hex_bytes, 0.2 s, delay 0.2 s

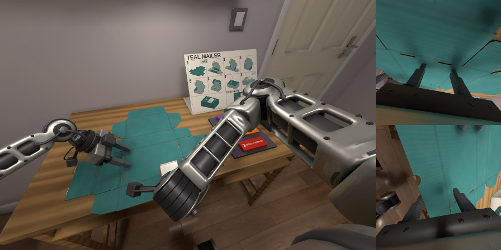R -52 409 196, -16 85 50, -25 -53 81, 71. L -228 416 295, 56 81 18, -30 0 95, 60. Base. Head -17 41. Camera 434, 0 66 75, 100 0 0

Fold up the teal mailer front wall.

80691E7A18A67F68135C1800800800800800800749800800800800800
